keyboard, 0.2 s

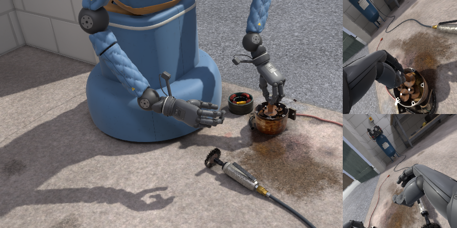R 72 720 1096, 91 29 30, 31 0 -95, 35, tips 17 21 123, 26 72 124, 6 72 124, -13 40 67. L 283 831 1317, 2 100 0, -60 1 80, 9, tips 17 -34 123, 25 -60 124, 6 -59 124, -14 -43 56. Camera 971, -6 55 84, 99 10 0

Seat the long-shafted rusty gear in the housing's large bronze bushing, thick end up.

L> a1 f4 x9
